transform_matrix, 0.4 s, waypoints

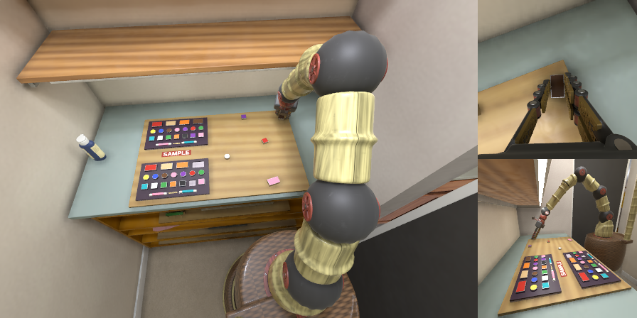R 700 -238 45, 44 -24 -87, -49 -87 -1, 28. Camera 47 169 780, 52 -15 -84, -28 -96 0
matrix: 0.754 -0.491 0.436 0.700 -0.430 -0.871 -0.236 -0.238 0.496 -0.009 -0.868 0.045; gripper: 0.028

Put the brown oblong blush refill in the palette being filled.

matrix: 0.682 -0.589 0.434 0.685 -0.532 -0.806 -0.260 -0.201 0.503 -0.053 -0.863 0.075; gripper: 0.020
